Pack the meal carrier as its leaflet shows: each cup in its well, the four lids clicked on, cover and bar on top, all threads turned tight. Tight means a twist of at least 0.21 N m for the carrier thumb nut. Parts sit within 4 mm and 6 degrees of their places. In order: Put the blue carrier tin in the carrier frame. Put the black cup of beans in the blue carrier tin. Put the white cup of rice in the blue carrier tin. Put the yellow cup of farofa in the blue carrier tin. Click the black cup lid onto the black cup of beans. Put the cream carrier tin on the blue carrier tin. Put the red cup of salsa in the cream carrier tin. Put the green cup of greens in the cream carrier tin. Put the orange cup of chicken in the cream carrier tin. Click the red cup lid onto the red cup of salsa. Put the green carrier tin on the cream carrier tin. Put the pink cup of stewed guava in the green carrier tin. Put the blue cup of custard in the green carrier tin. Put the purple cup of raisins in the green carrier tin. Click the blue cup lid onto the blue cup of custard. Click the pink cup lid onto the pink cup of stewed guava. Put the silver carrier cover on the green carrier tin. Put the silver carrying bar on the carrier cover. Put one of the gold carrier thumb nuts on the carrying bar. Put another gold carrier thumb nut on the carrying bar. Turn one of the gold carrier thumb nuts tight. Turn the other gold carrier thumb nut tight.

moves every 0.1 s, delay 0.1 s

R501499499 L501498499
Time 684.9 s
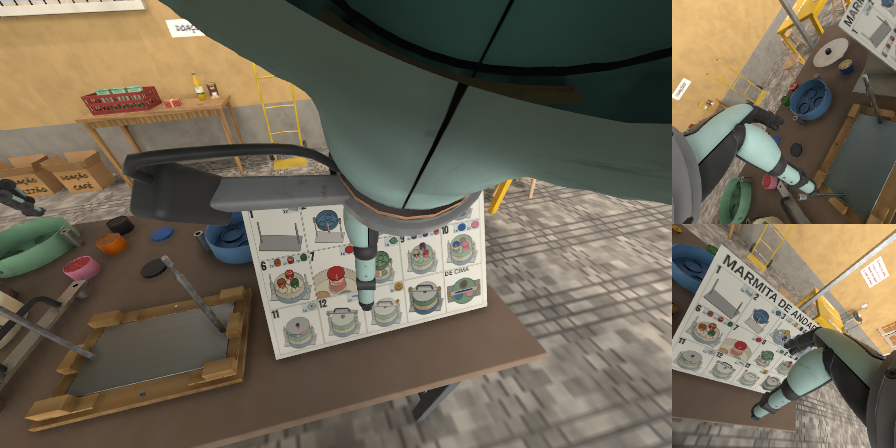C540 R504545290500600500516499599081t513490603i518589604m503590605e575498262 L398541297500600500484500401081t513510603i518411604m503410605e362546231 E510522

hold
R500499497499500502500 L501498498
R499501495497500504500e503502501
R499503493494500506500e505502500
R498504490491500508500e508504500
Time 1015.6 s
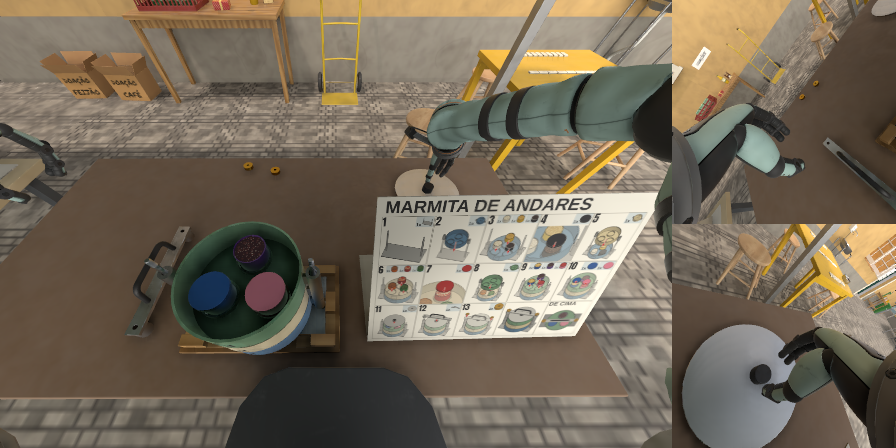C555 R567614369492599493576511564042t513512604i518567605m504567606e582530298 L396560307500600500482500402038t512486604i517435605m504436605e378511212 E500543

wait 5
R501498499
hold
hold
R500502499t500501500i500499500m500499499
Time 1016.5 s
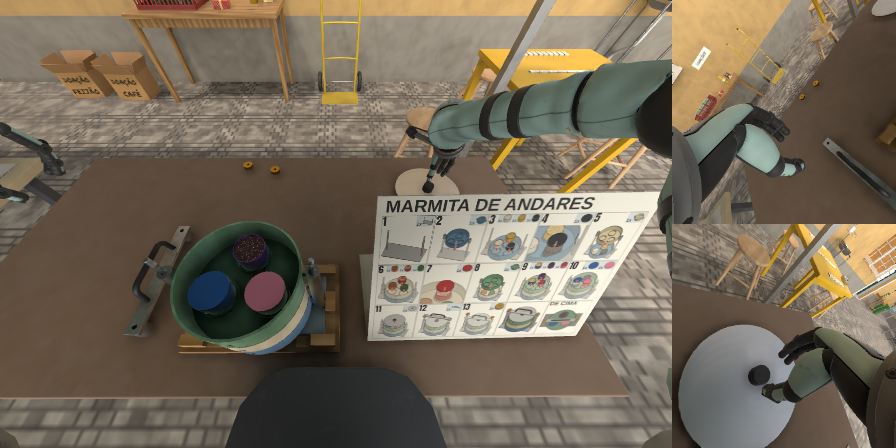C555 R567613369492599493576510564042t513512604i518567605m504567606e581529298 L396559307500600500482500402038t512486604i517435605m504436605e378511212 E500543

R499506499e500512504
R498512499e502516503
R498518498e498517505
R498518499500501500500e495516505
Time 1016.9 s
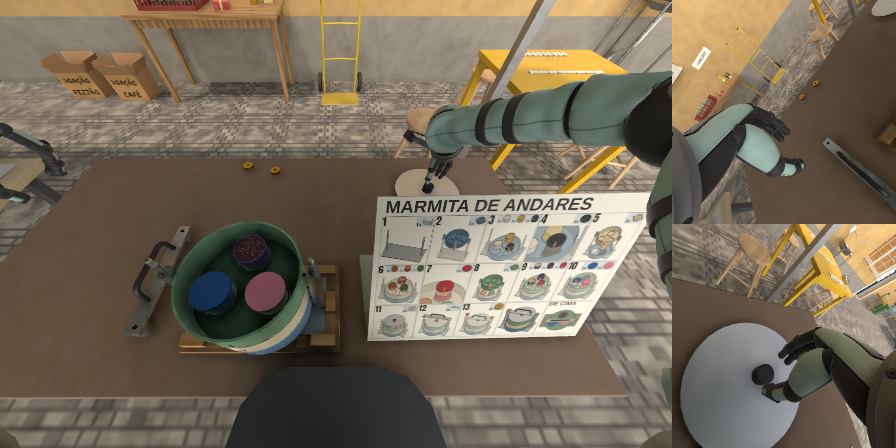C555 R566617370492599493576510564041t513513604i518566605m504566605e582533299 L396560307500600500482500402038t512486604i517435605m504436605e378511212 E500543

R499514499
R500510499
R501507499
hold
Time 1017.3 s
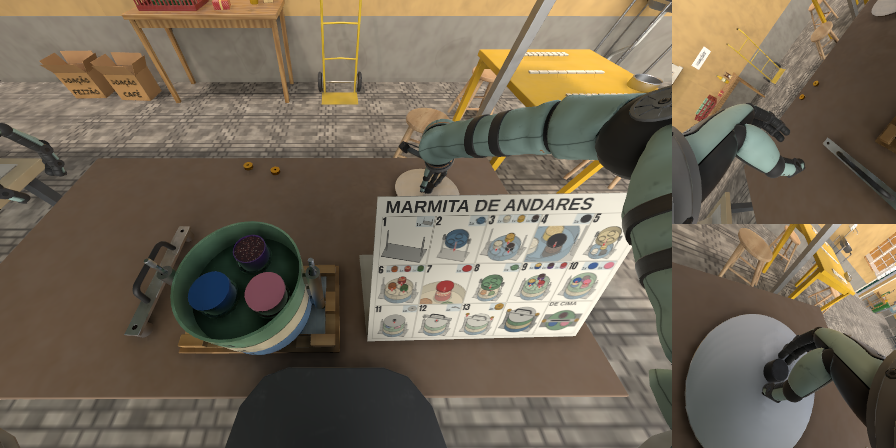C555 R566624369492599493577511563041t513513604i518566605m504566605e580538300 L396560307500600500482500402038t512486604i517435605m504436605e378511212 E500543

hold
Rt500503500i500497500m500498500
Rt500508500i500492500m500492500
Rt500512500i500488500m500489500
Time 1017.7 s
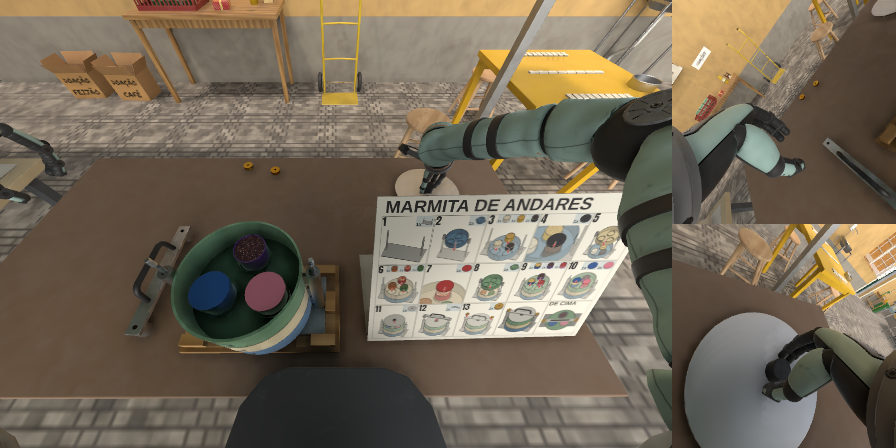C555 R566625370492599493577510563038t513514604i518565605m504565605e580539301 L396560307500600500482500402038t512486604i517435605m504436605e378511212 E500543

Rt500503500i500498500m500499500
Rt501511497i500494498m500499499
Rt502521493i499489496m500496498
Rt502523492i499486496m500494498
Rt501515495i499489497m500495498
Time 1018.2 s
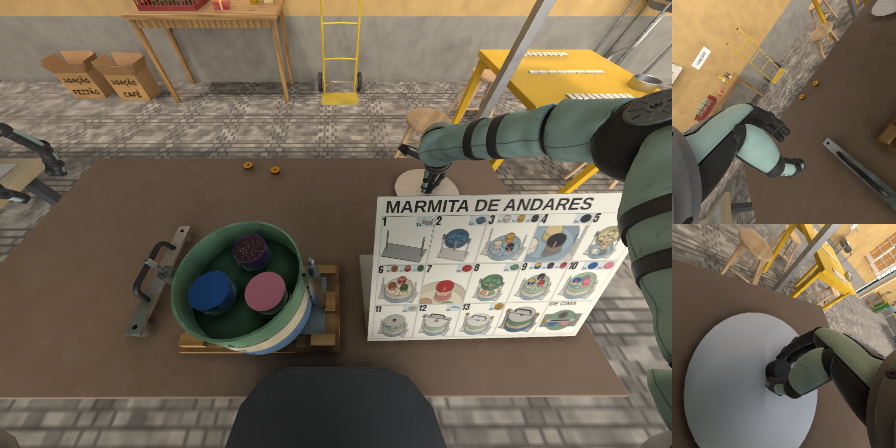C555 R566625370492599493577511563024t513522604i518559605m504559604e580539301 L396560307500600500482500402038t512486604i517435605m504436605e378511212 E500543

Rt501516495i500487497m500493498
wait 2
R500492498
R500484498
R498472498
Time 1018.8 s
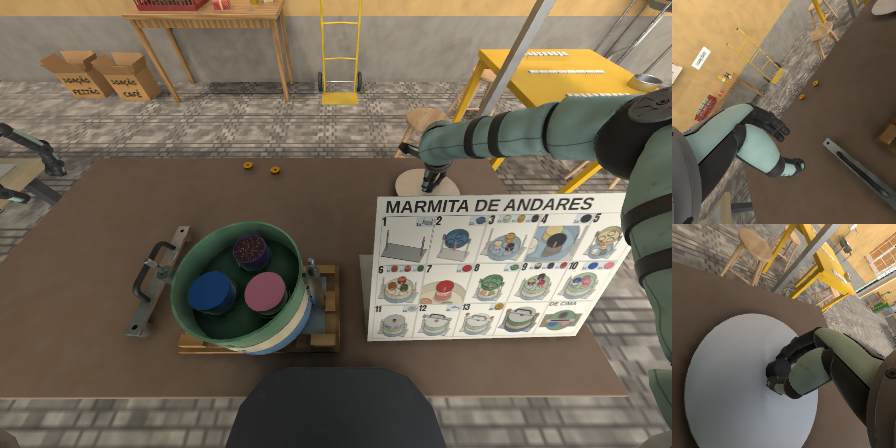C555 R566623369492599493577510563023t513523604i518558605m503558604e580538300 L396560307500600500482500402038t512486604i517435605m504436605e378511212 E500543

R493462497500498501500
R484462495500491500500t502520494i499486496m501493498
R476465493500484500500t503523492i499484495m501492498
R470467492500481500500t503525490i499482494m501491497
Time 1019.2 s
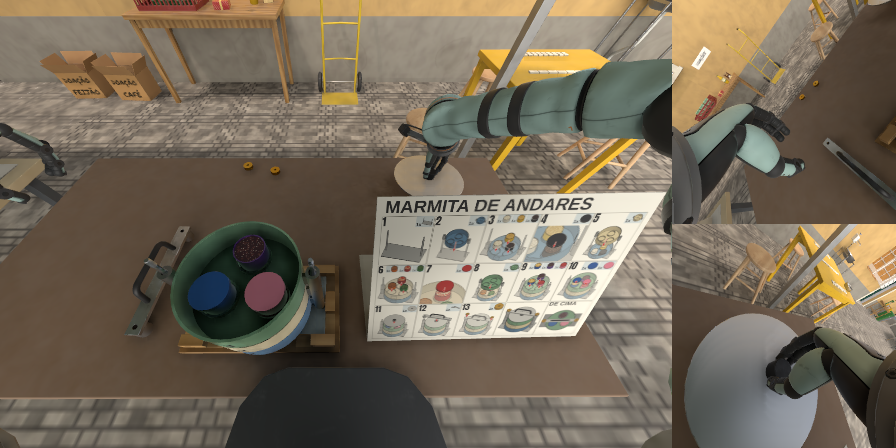C555 R560609368493599493570510570023t512523604i518558605m503558605e582529298 L396559307500600500482500402038t512486604i517435605m504436605e378511212 E500543

R468469491500481500500e496482494
R467469491500481501500t503527490i498481494m500489497
R467469491499481501500
R467469491499481500500
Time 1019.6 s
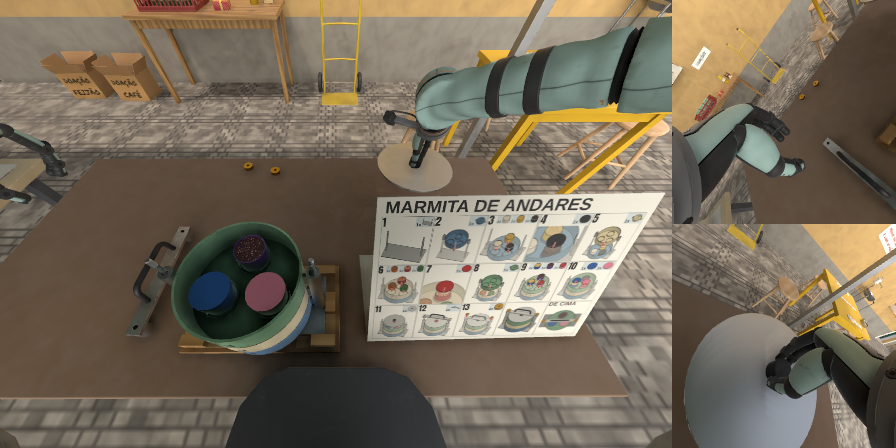C555 R546596365495599491547510588022t512523604i518557605m503558605e582521295 L396560307500600500482500402038t512486604i517435605m504436605e378511212 E500543

R467469491500481500500
R467472490500482501500
R466473489500482501500t504525490m501490496
R465475487500481500500
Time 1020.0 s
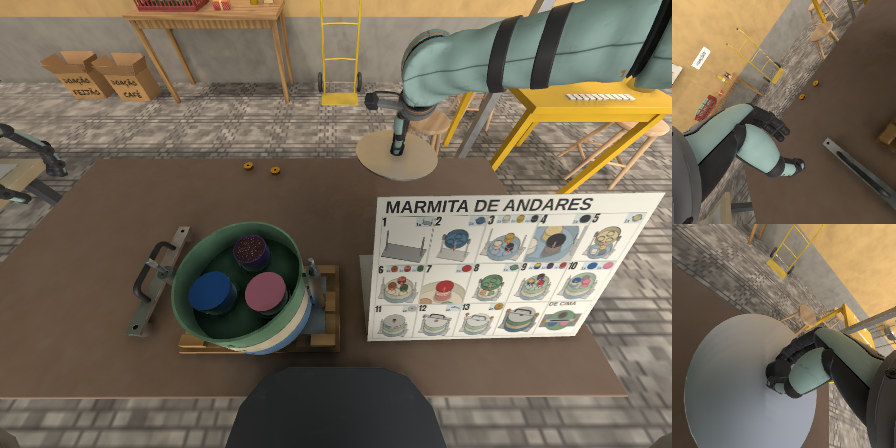C555 R531583361498599490520510597022t512523604i518557605m503558605e581516293 L396560307500600500482500402038t512486604i517435605m504436605e378511212 E500543

R463476486500481500500t503524491i499483494
R461478484500481501500
R459480482500481501500
R458483480499481500500e482495502
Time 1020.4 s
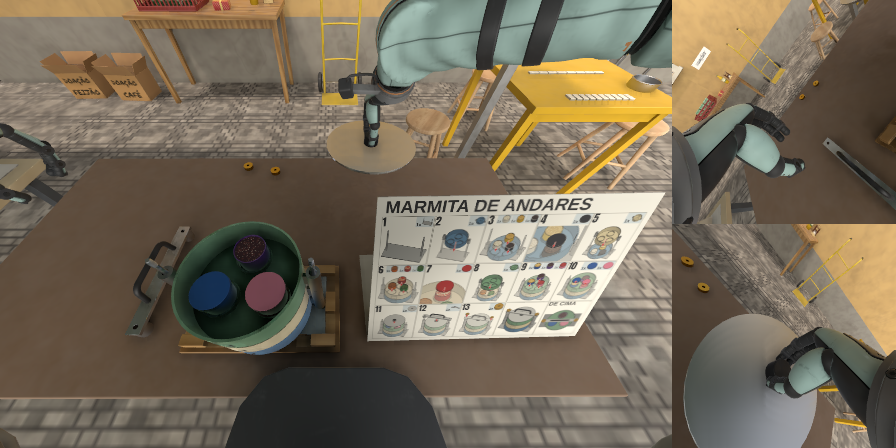C555 R514574355501600490491510599022t513523604i517557605m503558605e577513293 L396560307500600500482500402038t512486604i517435605m504436605e378511212 E500543

R457484479500481500500
R457485479500482501500
R457486478500482501500
R459487477500481501500
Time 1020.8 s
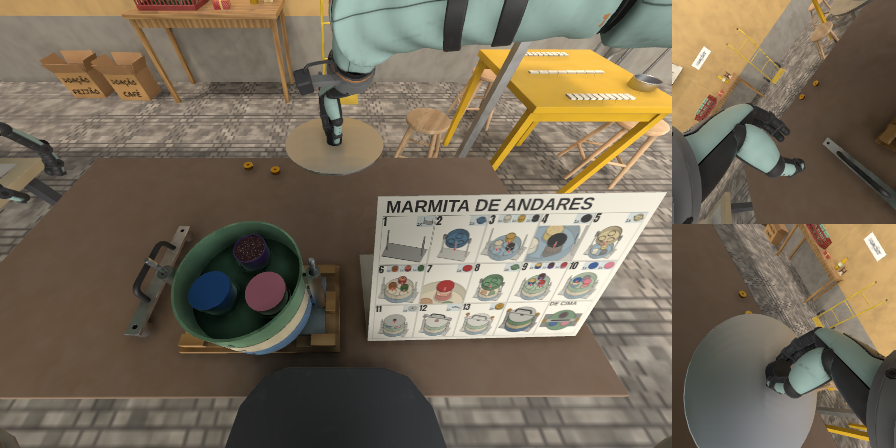C555 R494567346504599491463510592022t513523604i517557605m503558605e569511294 L396559307500600500482500402038t512486604i517435605m504436605e378511212 E500543

R461488475500481501500
R465491472500481501500
R470493468500481500500
R476496463500482500500
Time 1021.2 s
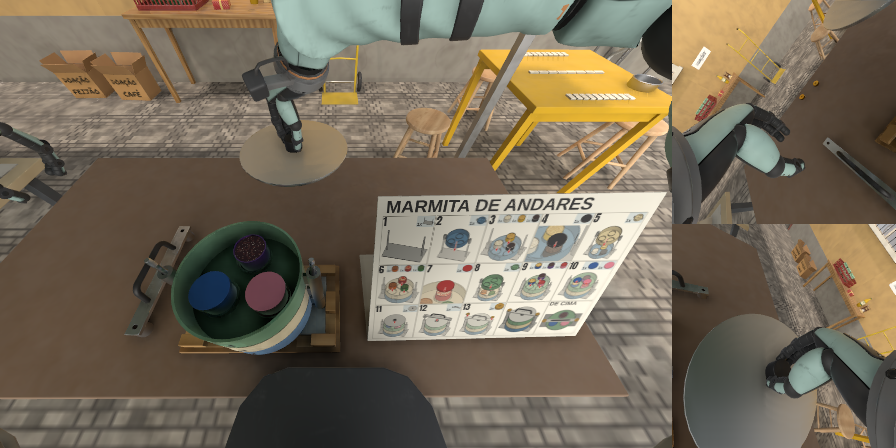C555 R477563334507599492438510578022t513523604i517557605m503558605e560511295 L396560307500600500482500402038t512486604i517435605m504436605e378511212 E500543

R480499459499481501500
R485501456499481501500e497500500
R488503454500481500500
R489503452500481500500
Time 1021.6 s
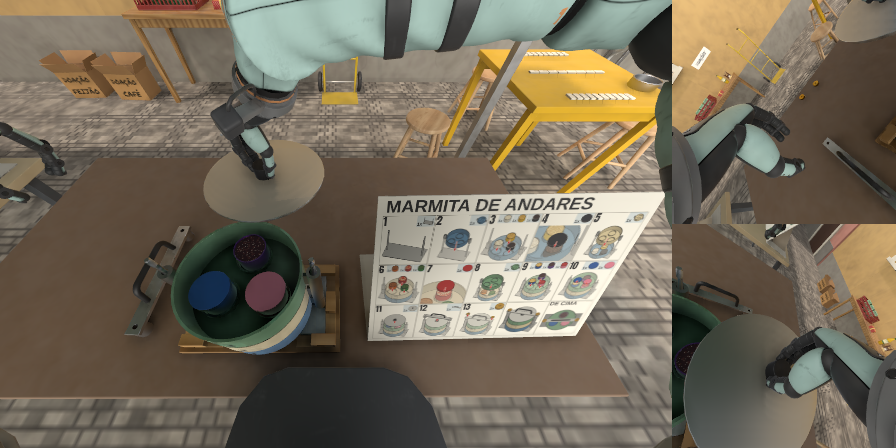C555 R468564316509599495418510557022t513523604i517557605m503558605e558511295 L396559307500600500482500402038t512486604i517435605m504436605e378511212 E500543

R490503452499482500500
R490504452499482501500
R490506453499482500500
R492511461499485500500
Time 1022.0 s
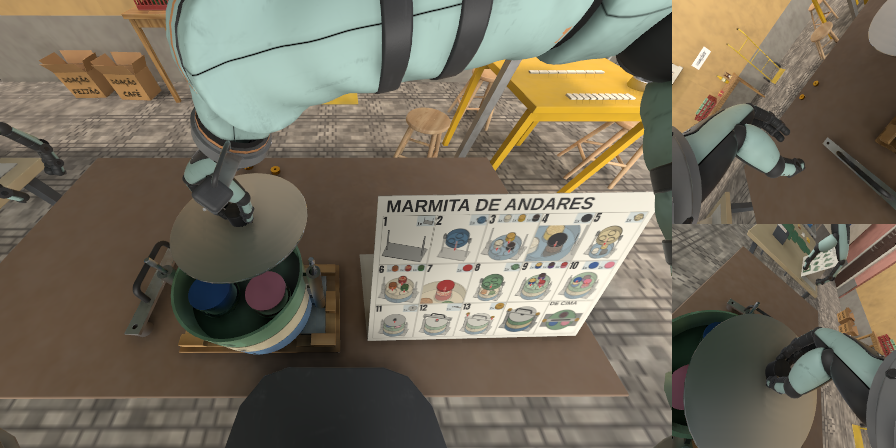C555 R463566295510599498406510531022t513523604i517557605m503558605e555511295 L396559307500600500482500402038t512486604i517435605m504436605e378511212 E500543

R494516472499489500500
R498517485499494500500
R501514495
R502508499
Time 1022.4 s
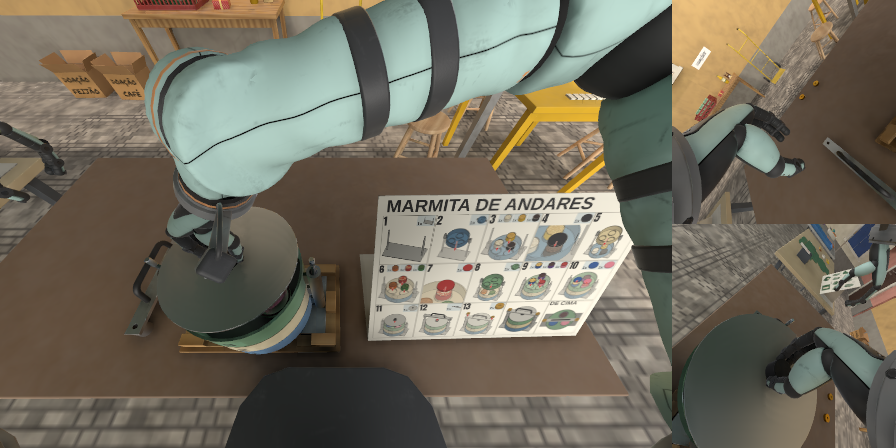C555 R461573286511599498402511518022t513523604i517557605m503558605e551515297 L396559307500600500482500402038t512486604i517435605m504436605e379511212 E500543

hold
hold
hold
R501499498500500501500
R501501497501500502500
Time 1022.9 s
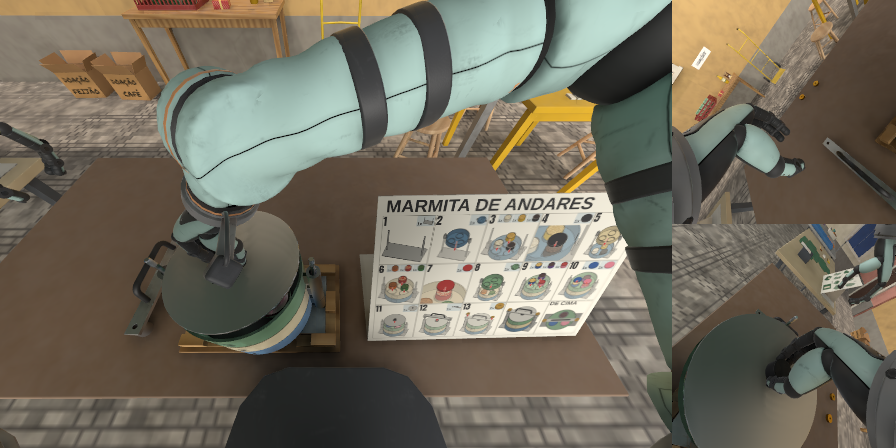C555 R461575286511599498402511518022t513523604i517557605m503558605e551516298 L396559307500600500482500402038t512486604i517435605m504436605e378511212 E500543

R502503497501500502500
R503505496501500502500
R502506497
R501506498500500501500
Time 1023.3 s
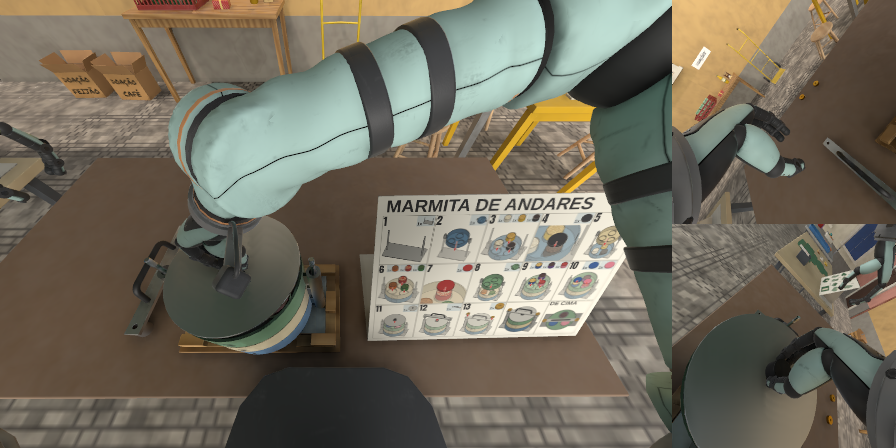C555 R461577285508600499402508518022t513523604i517557605m503558605e552517298 L396559307500600500482500402038t512486604i517435605m504436605e378511212 E500543

R501506498
R501505499
R501502499
hold
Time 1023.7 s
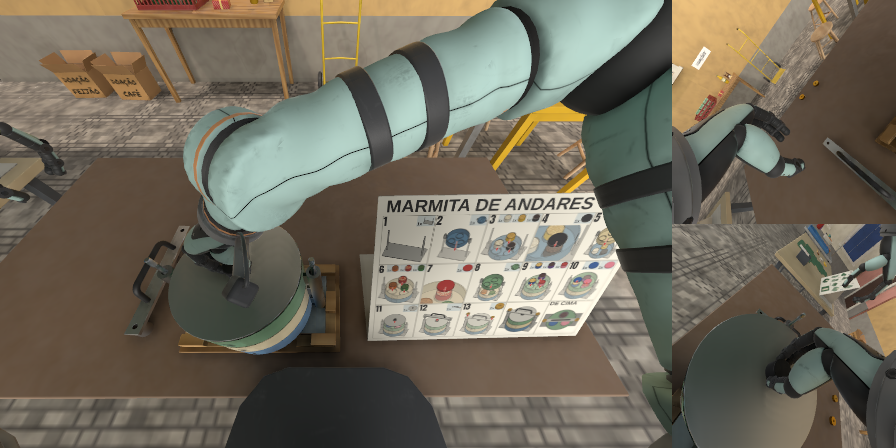C555 R461580284507600499402507518022t513523604i517557605m503558605e552519299 L396559307500600500482500402038t512486604i517435605m504436605e378511212 E500543

hold
Rt501519494i500487496m500492497
Rt500506499i500495499m500497499
Rt500499500i500501500m500501500
Rt500499500i499502500m500502500
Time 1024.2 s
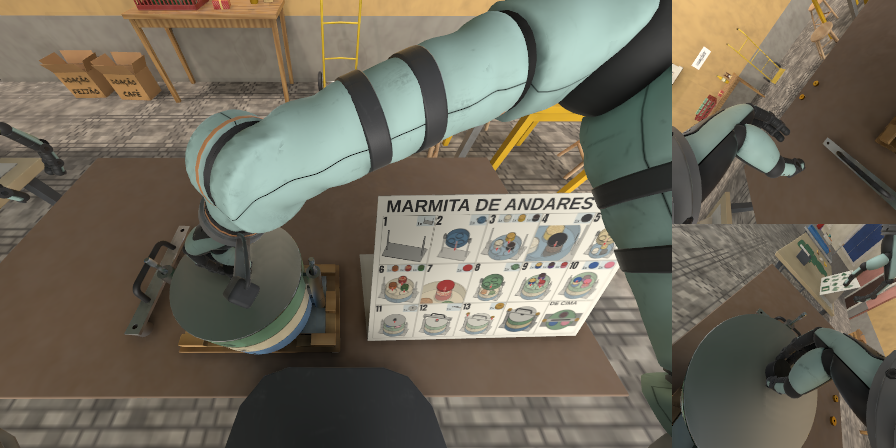C555 R461580284507600499402507518023t513522604i518557605m503558605e552519299 L396559307500600500482500402038t512486604i517435605m504436605e378511212 E500543

Rt500499500i499502500m500502500
Rt500499500i500502500m500502500
Rt500494500i500505500m500505500
Rt500491500i500508500m500507500
Rt500493500i500505500
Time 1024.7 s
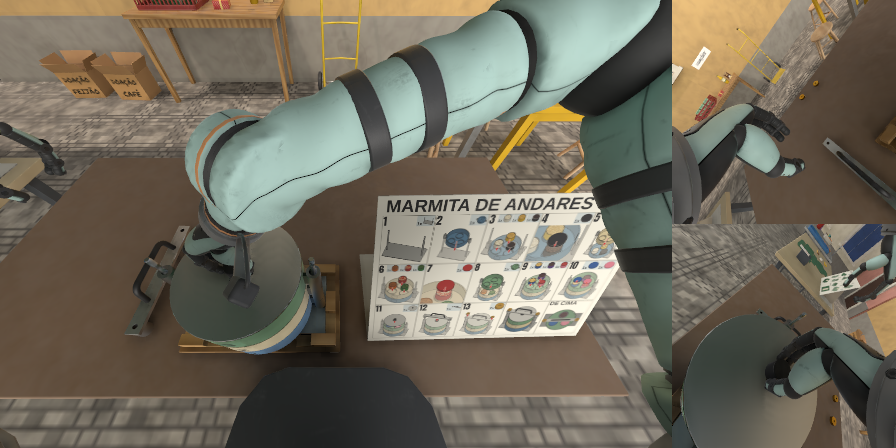C555 R461580284507600499402507518030t513519605i517561605m503561605e552519299 L396559307500600500482500402038t512486604i517435605m504436605e378511212 E500543

hold
hold
hold
R501498499
R501493499
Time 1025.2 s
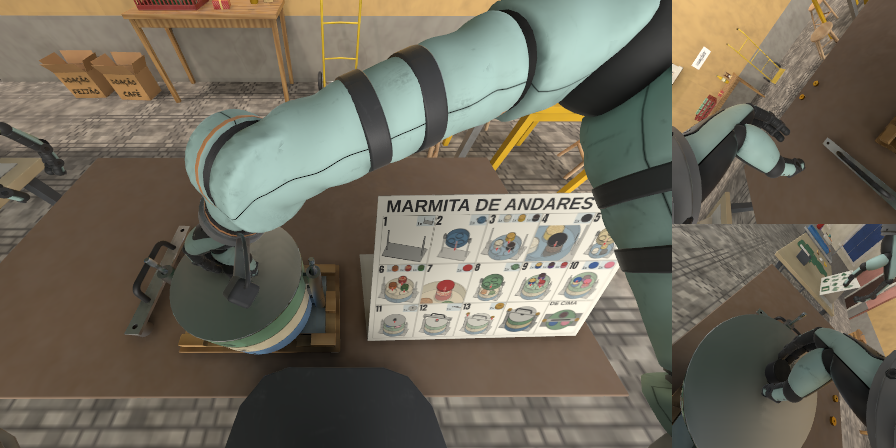C555 R461580284507600499402507518042t512512605i517566605m503567605e552519299 L396559307500600500482500402038t512486604i517435605m504436605e378511212 E500543

R502485499
R508475502500503500500
R516468507500506500500
R528469513500508501500
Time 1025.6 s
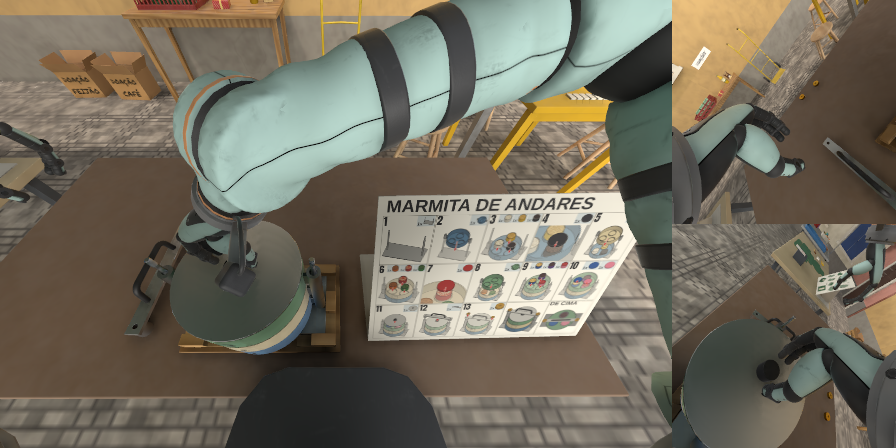C555 R463572286507600499402507521042t513512605i517566605m503567605e554515297 L396559307500600500482500402038t512486604i517435605m504436605e379511212 E500543

R538475519500511501500
R544481522500513500500
R545485523501513500500
R546488523501512500500
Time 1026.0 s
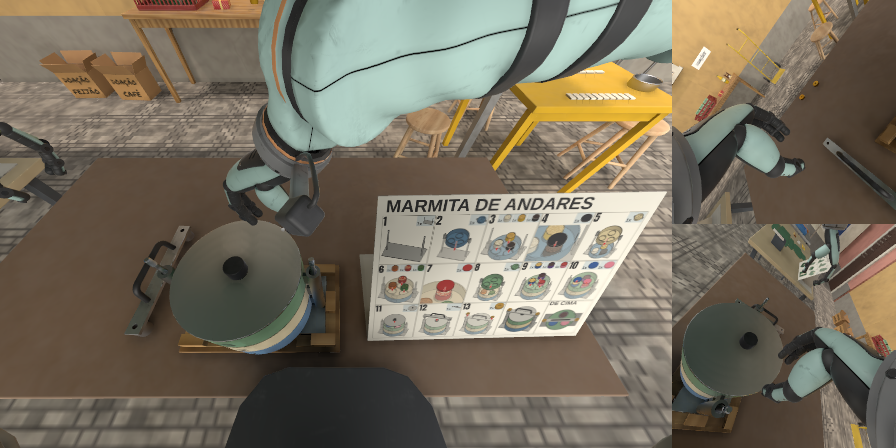C555 R480563294505600498407505537042t513512605i517566605m503567605e570510293 L396559307500600500482500402038t512486604i517435605m504436605e378511212 E500543

R546490524500512500500
R546490524500511499500e538501482
R546490523500511499500
R547490522500511500500
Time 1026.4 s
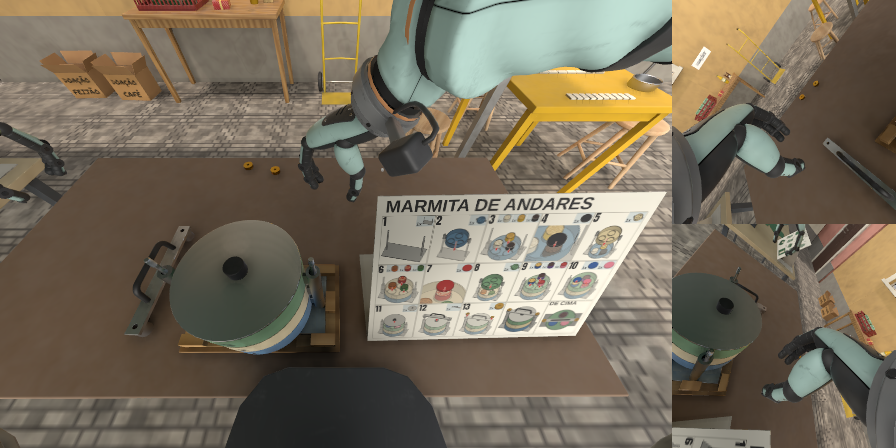C555 R499558305504600498415504553042t513512605i517566605m503567605e589510286 L396559307500600500482500402038t512486604i517435605m504436605e378511212 E500543

R548491521500511500500
R549490518501511500500
R550490515501511500500
R551489512500511499500
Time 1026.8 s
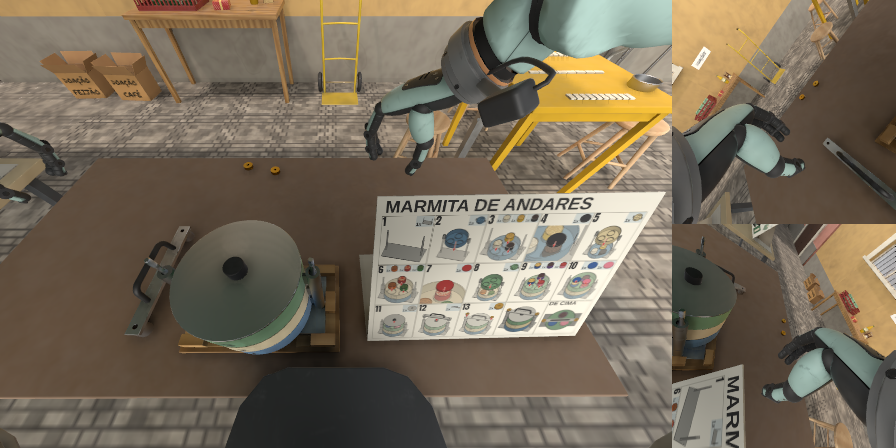C555 R520554314502600498425503566042t513512605i517566605m503567605e605513276 L396560307500600500482500402038t512486604i517435605m504436605e378511212 E500543

R551489508500512499500
R552489504500512500500
R552489500500511500500
R552489497501511499500
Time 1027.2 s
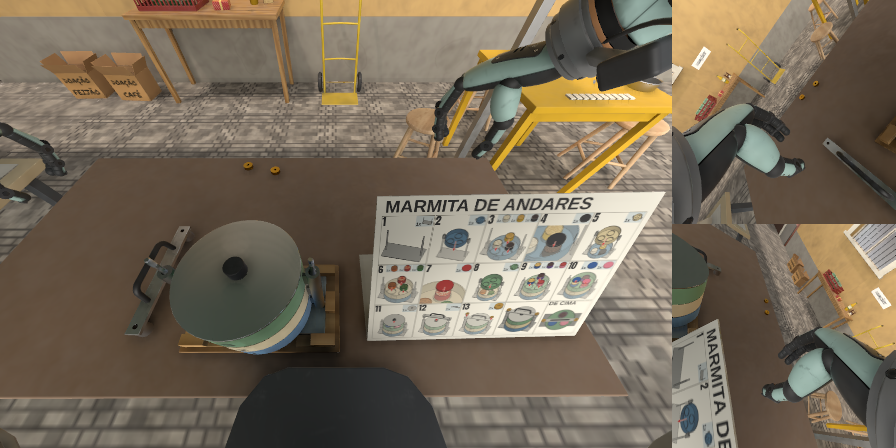C555 R542550318501600498438502578042t513512605i517566605m503567605e616517262 L396560307500600500482500402038t512486604i517435605m504436605e378511213 E500543

R552489494501511499500
R551489491500511499500
R551489488500511499500
R551490487500512500500
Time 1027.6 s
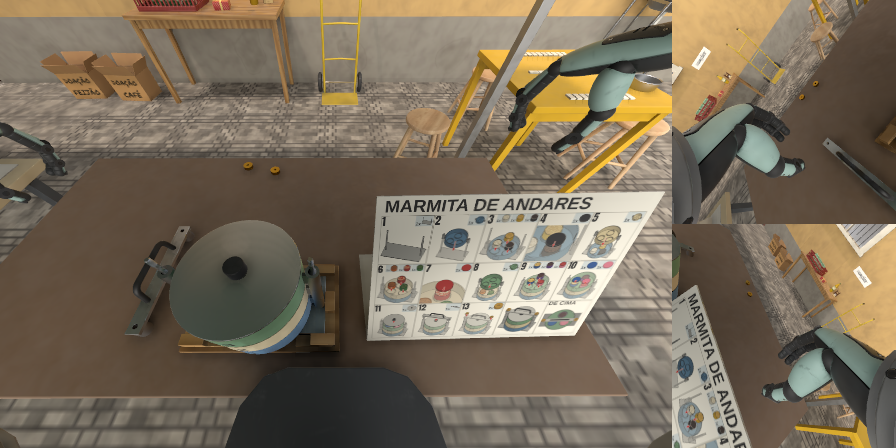C555 R564545315500600499451501587042t513512605i517566605m503567605e624521246 L396559308500600500482500402038t512486604i517435605m504436605e378511213 E500543

R551491487500512500500
R550493488500513499500
R549495488500515499500
R546501488500513499500e503513475
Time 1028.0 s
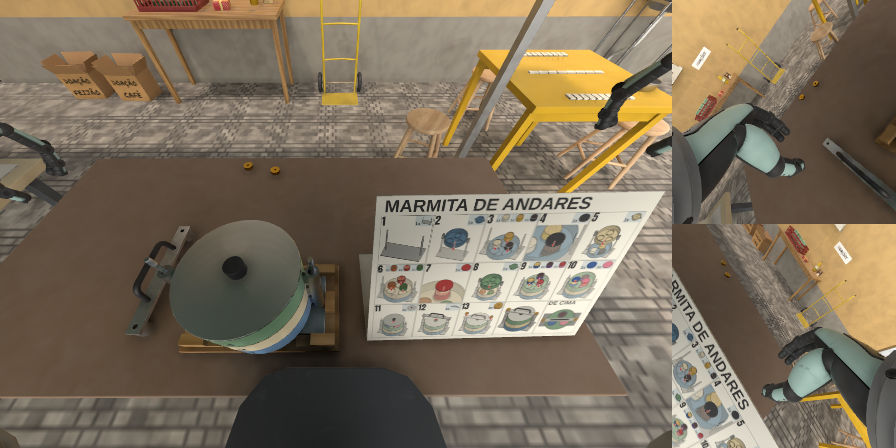C555 R586542310499600500469500595042t513512605i517566605m503567605e628526231 L396559308500600500482500402038t512486604i517435605m504436605e378511213 E500543

R539507490500510499500e503515479
R525510493500507500500e501509485
R512510496500504500500
R504506498500502499500
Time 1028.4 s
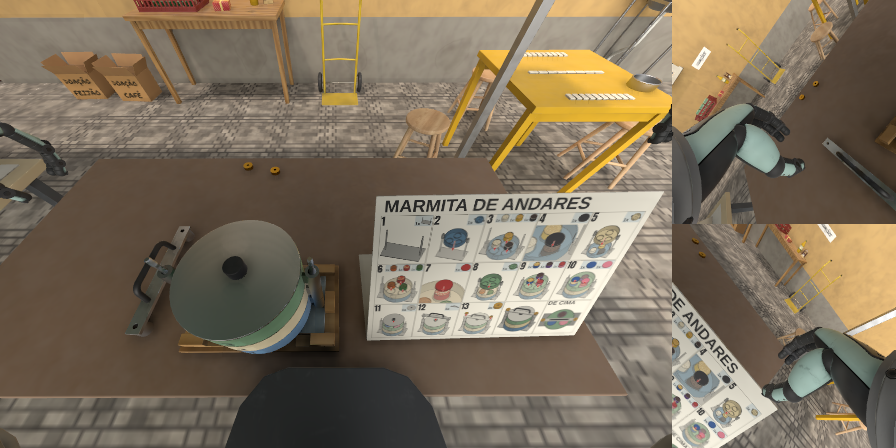C555 R600546306499600500482500598042t513512605i517566605m503567605e629532221 L396560308500600500482500402038t512486604i517435605m504436605e377511213 E500543

hold
hold
hold
hold
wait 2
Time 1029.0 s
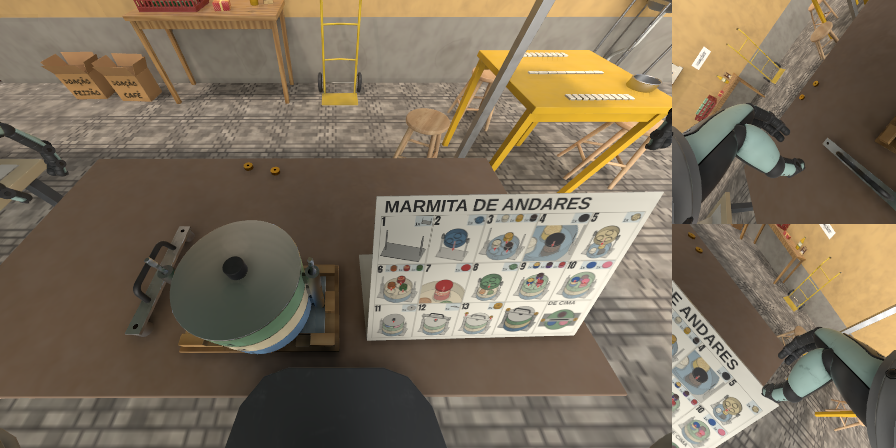C555 R601547306500600500483500599042t513512605i517566605m503567605e629532220 L396560308500600500482500402038t512486604i517435605m504436605e378511213 E500543

R499499499
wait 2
R500498499
hold
B497501500
B488503500
